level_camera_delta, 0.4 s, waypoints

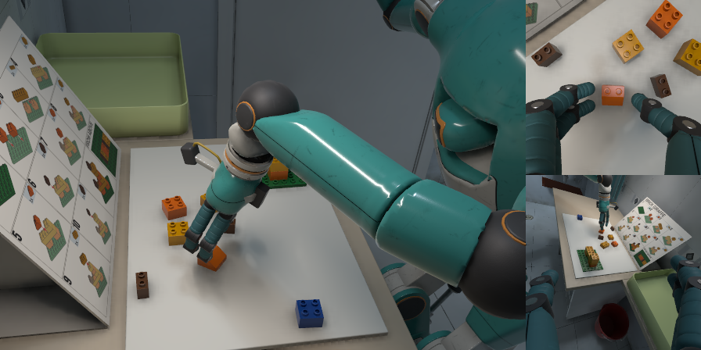R 114 284 1119, -35 38 -85, -89 -42 18, 126, tips 0 -75 146, 12 74 147, -12 74 147. L -39 528 588, -27 95 14, 45 0 89, 42, tips 0 30 145, 12 -29 147, -12 -29 147. Base. Camera 586, 4 58 82, 100 -6 0

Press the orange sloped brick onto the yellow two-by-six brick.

L500517500500500500493t500495499i500504499m500504499
